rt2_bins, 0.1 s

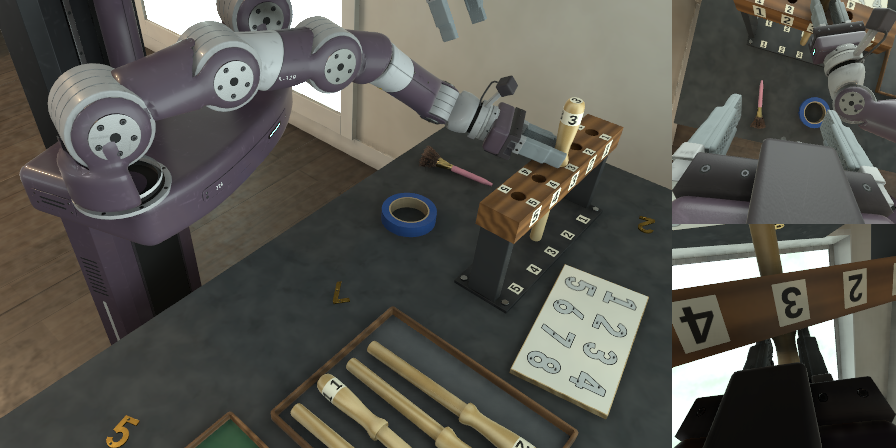R 586 282 219, 96 7 -26, -7 100 0, 31. L 371 402 364, 49 -13 -86, -26 -96 0, 94. Base. Camera 575 -654 797, -30 69 -66, 92 40 0

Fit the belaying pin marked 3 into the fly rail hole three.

0 128 128 128 128 128 128 255 128 128 128 128 128 128 0 128 128 128
